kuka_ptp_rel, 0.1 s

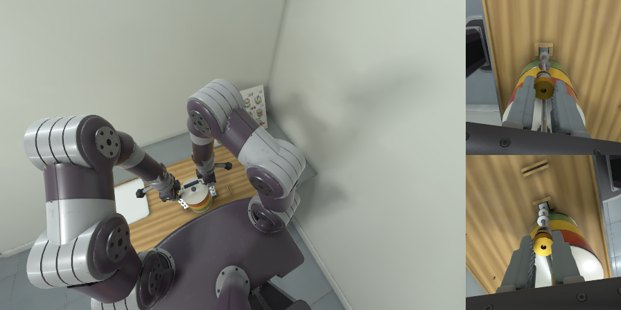R joints -25 15 37 116 -1 12 -53, 313 -71 199, 0 0 -100, -98 19 0, 23. L joints -20 22 26 124 1 9 -84, 319 96 200, -1 0 -100, 98 -22 -1, 24. Torso joints 833. Base. Camera 4 -31 895, 47 -24 -85, -45 -89 0

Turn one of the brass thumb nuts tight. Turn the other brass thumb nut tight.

R: GRIP(14.5)
L: PTP_REL {A1 -0.09, A2 -0.10, A3 0.23, A4 -0.27, A5 -0.61, A6 0.27, A7 -9.74}
L: GRIP(15.7)
